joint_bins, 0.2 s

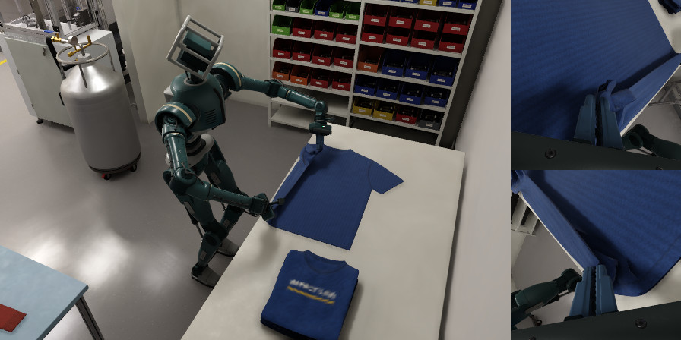R joints 74 54 -102 81 136 -51 137, 484 -203 865, 0 71 -71, 69 -51 -51, 4. L joints 46 51 -48 74 107 -65 144, 550 262 902, 23 -69 -68, -68 -62 40, 4. Torso joints 429. Base. Camera 1021 -1417 2156, -35 70 -63, 90 43 -3

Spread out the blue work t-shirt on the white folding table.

128 125 126 124 131 128 143 4 128 124 127 121 127 133 139 5 128 128 128 128
